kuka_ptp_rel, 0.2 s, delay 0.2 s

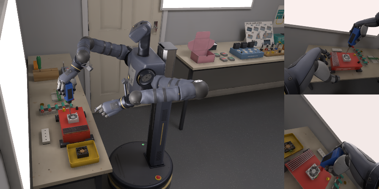R joints 109 -3 -86 78 74 -77 61, 536 175 269, 5 0 -100, 91 40 4, 36, tips 17 17 124, 19 67 126, 3 67 126, -12 53 120, -28 60 109. L joints 58 126 -59 139 130 -26 30, 361 319 236, 18 -70 -69, -97 -26 0, 50, tips 15 -2 124, 15 -91 125, 6 -43 74, -10 -40 66, -21 -39 60. Torso joints 611. Camera 574 1500 1041, -29 -81 -51, -95 30 7

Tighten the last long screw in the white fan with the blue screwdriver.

R: PTP_REL {A1 1.57, A2 0.64, A3 -0.27, A4 3.89, A5 0.08, A6 -5.28, A7 8.14}
R: GRIP(20.7)
L: PTP_REL {A1 0.11, A2 0.10, A3 -0.03, A4 0.08, A5 0.05, A6 -0.03, A7 -0.03}
L: GRIP(49.9)
